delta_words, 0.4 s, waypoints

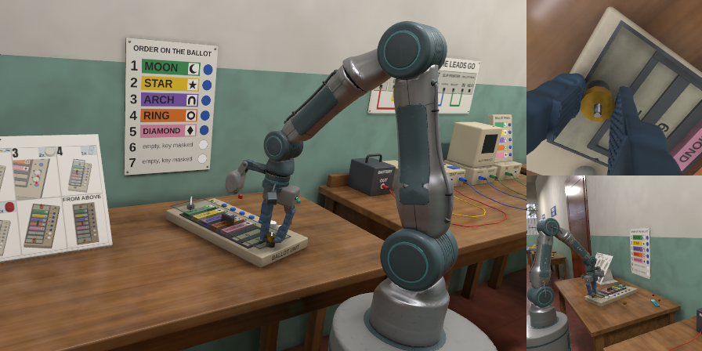R 57 487 1112, -7 100 4, -90 -8 42, 26. Base. Camera 551, 3 28 96, 100 -10 0

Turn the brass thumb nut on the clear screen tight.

R right 3 away 3 cw 17 close 26 B500500500
